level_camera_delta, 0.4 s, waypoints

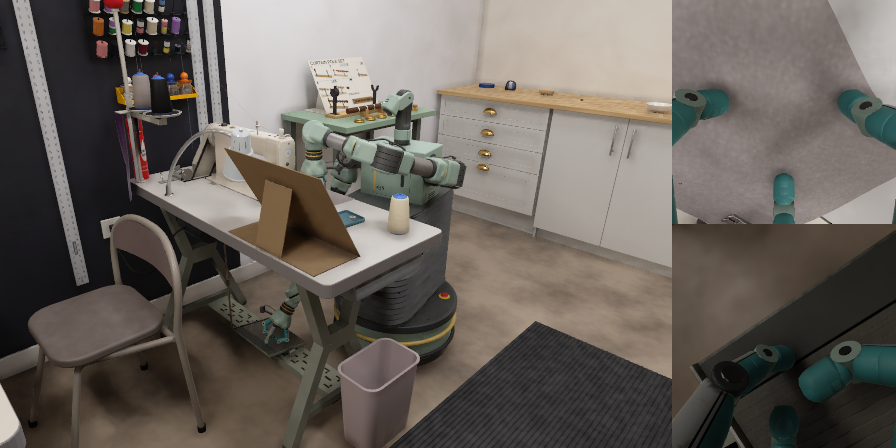R -274 1240 1683, -51 82 -28, 23 45 86, 10, tips 0 0 146, 17 10 109, -16 9 108. L -74 609 1683, 0 100 1, 51 1 -86, 85, tips 0 50 146, 44 -25 147, -44 -25 146. Base. Camera 1384, 0 39 92, 100 -1 0

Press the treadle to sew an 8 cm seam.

R502505501501500499501t500499500i500501500m500500500 L494501494500500500501t500500500i500500501m499500500 B500500500
